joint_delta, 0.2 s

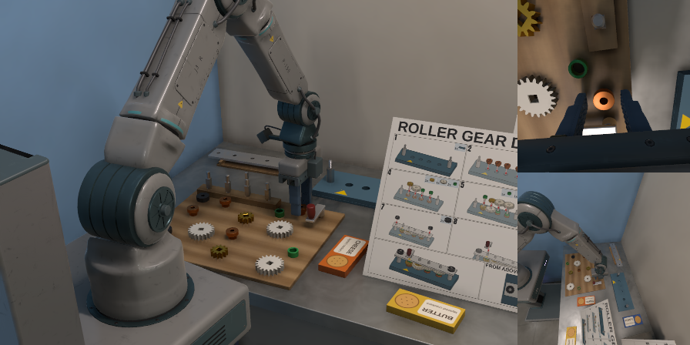R joints -10 44 -8 104 11 32 78, 564 32 33, 0 0 -100, 99 12 -1, 40. Torso joints 596. Base. Camera -538 -693 765, 72 54 -44, 58 -81 -5

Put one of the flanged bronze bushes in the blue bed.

R500498500504501493499473 B500500500
